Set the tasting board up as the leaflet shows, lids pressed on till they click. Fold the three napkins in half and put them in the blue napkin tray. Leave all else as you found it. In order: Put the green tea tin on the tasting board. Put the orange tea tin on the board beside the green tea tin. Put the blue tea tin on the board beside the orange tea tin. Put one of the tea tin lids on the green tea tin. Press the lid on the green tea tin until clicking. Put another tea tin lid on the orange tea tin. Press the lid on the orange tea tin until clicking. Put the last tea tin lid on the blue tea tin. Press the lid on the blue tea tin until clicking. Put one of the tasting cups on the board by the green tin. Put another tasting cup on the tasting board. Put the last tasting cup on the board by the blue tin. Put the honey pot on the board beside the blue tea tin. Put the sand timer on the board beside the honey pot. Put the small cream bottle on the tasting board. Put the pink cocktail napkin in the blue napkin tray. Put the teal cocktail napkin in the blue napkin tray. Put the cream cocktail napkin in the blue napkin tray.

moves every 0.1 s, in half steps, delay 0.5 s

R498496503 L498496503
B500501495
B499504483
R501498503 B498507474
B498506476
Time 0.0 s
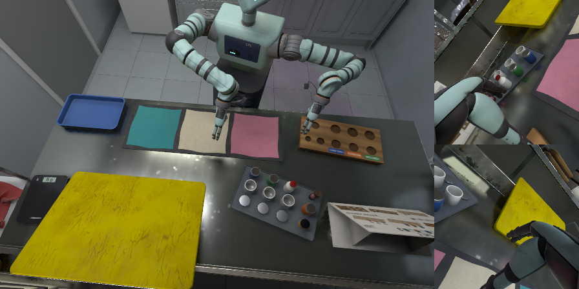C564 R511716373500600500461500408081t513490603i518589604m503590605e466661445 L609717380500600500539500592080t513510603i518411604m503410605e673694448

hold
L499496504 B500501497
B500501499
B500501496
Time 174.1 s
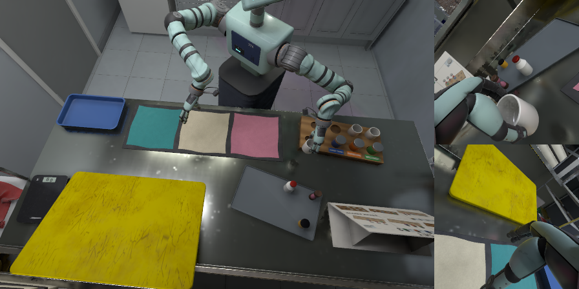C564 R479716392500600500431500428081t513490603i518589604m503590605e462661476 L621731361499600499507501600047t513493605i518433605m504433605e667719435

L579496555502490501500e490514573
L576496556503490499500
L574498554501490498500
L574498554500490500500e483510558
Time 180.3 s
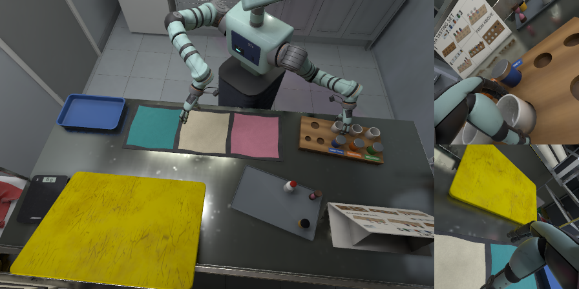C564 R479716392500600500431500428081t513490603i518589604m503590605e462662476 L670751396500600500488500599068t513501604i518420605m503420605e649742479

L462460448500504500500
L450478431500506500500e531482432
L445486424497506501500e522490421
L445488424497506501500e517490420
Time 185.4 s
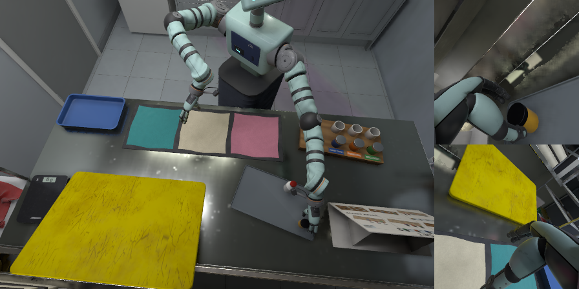C564 R479716392500600500431500428081t513490603i518589604m503590605e462661476 L602752275501599486491514599052t513492605i518428605m503427605e611711378

hold
hold
hold
hold
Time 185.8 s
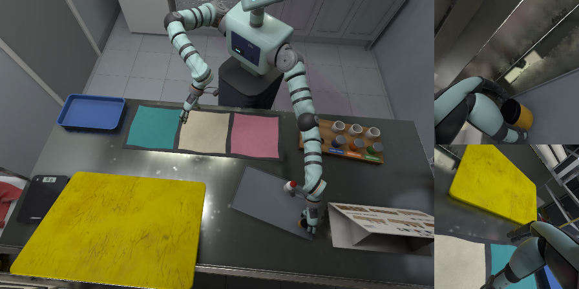C564 R479716392500600500431500428081t513490603i518589604m503590605e462661476 L602755275502599487491514599055t513494604i518427605m503426605e609710378

Lt500495500i500505500m500505500
hold
Lt500495500i500505500m500505500
Lt500496500i500505500m500505500
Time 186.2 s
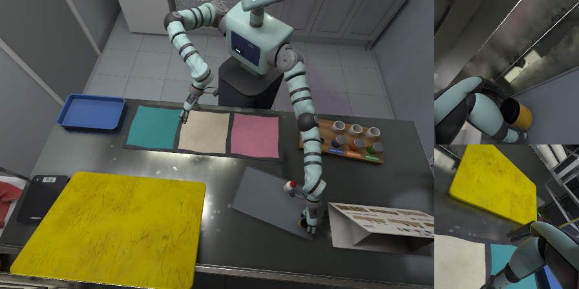C564 R479716392500600500431500428081t513490603i518589604m503590605e462661476 L602755275502599486491514599055t513494604i518427605m503426605e609711378

Lt500496500i500505500m500505500
Lt500496500i500505500m500505500
Lt500496500i500505500m500506500
Lt500496500i500505500m500506500
Lt500501500i501500500m500506500
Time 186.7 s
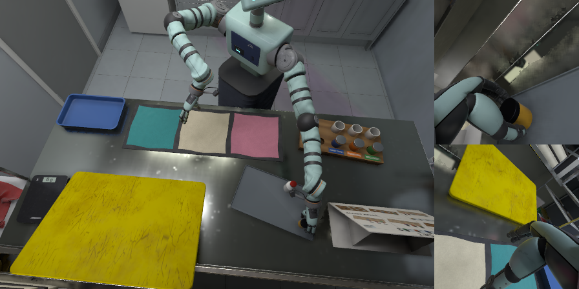C564 R479716392500600500431500428081t513490603i518589604m503590605e462661476 L602755275502599486491514599044t513489605i517433605m503432606e609711378

Lt500498500i500501500m500501500
Lt500492499i500504499m500501499
Lt501486497i499508498m500502498
Lt501487498m500504499
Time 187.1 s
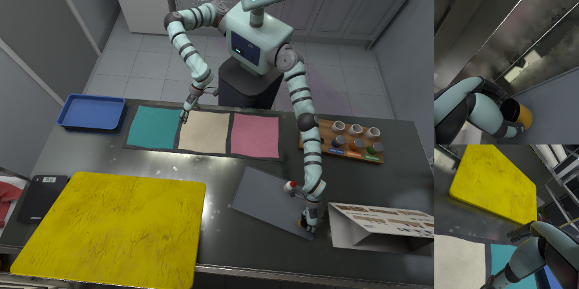C564 R479716392500600500431500428081t513490603i518589604m503590605e462661476 L602755275502599486491514599035t513486605i517438605m503439606e609711378

Lt501487498i500508499m500505499
hold
Li500509499
Lm500505498
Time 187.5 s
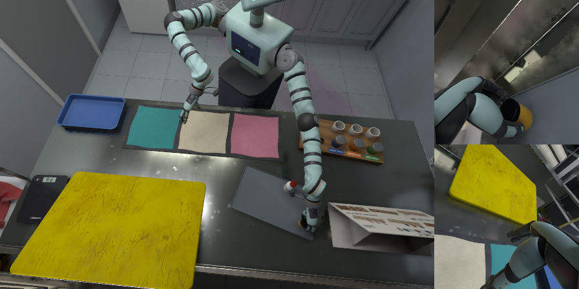C564 R479716392500600500431500428081t513490603i518589604m503590605e462661476 L602755275502599487491514599033t513485604i518439605m503440605e609711378

Lt500487497i499509498
Lt500486497
L501488506
L500476507
L499460509
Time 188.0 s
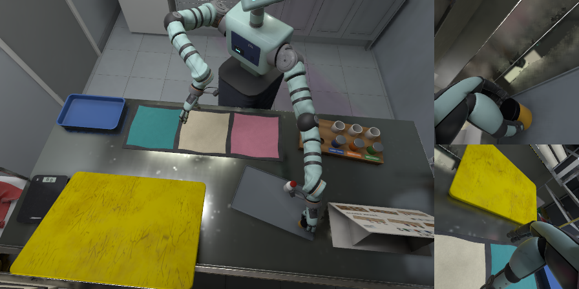C564 R479716392500600500431500428081t513490603i518589604m503590605e462661476 L602755275502599486491514599032t513484605i518439606m503440605e609711378

L499446512
L501432520
L501424534
L502426547
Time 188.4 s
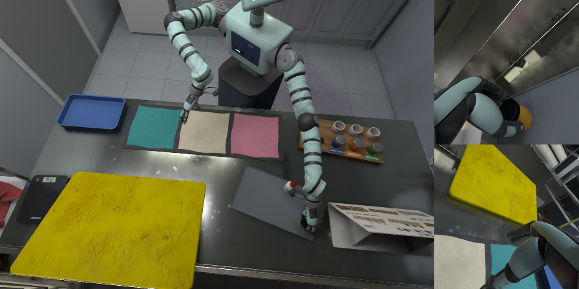C564 R479716392500600500431500428081t513490603i518589604m503590605e462661476 L602754275502599486491514599032t512484604i517440605m503440605e610710378

L504430555
L510444564501506503500
L518462574501512503500
L524478579502516501500
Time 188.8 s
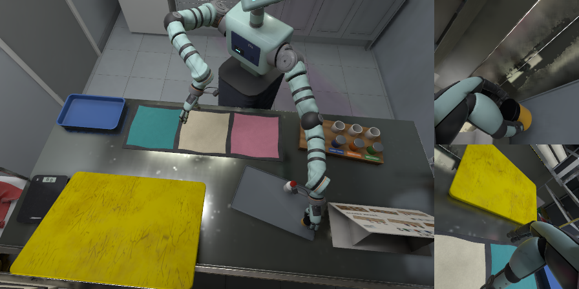C564 R479716392500600500431500428081t513490603i518589604m503590605e462661476 L602742278502599486491514599032t512484604i517440605m503440605e618709380

L531488583502520501500
L533496584502524501500
L534498585502524501500
L535498584502522501500
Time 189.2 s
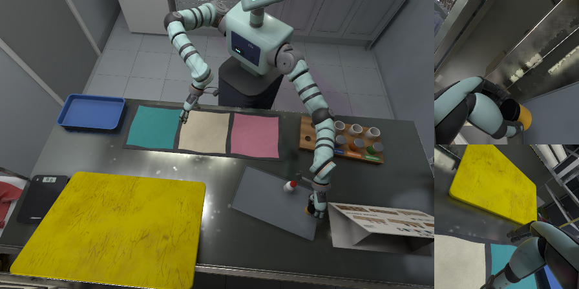C564 R479716392500600500431500428081t513490603i518589604m503590605e462661476 L604730290501599486494514599032t512484604i517440605m503440605e634708387

L535498584500522500500
L535498584500522500500e535534562
L538498583503518499500e532532564
L539502582503514499500
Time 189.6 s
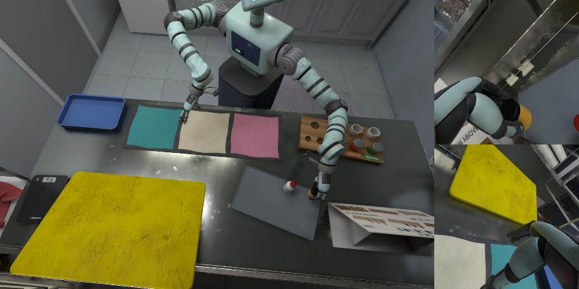C564 R479716392500600500431500428081t513490603i518589604m503590605e462661476 L610728307498599486509515599032t512484604i517440605m503440605e650710400

L539506582502508501500
L539508582
L542510581
L540510580
